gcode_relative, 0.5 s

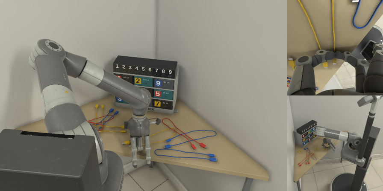R 473 -98 7, -2 5 -100, -96 -30 0, 0, tips 0 -13 157, 30 114 166, 0 8 160, -30 114 165. Base. Camera -419 -239 955, 80 10 -59, 12 -99 -1

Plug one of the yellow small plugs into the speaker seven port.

G91 G1 X-0.3 Y0.3 Z27.9
M100 (thumb) 0.0 -1.1 1.1
M100 (index) 0.0 0.0 -0.2
M100 (middle) 0.0 1.8 1.4
M100 (ring) 0.0 -2.0 0.9
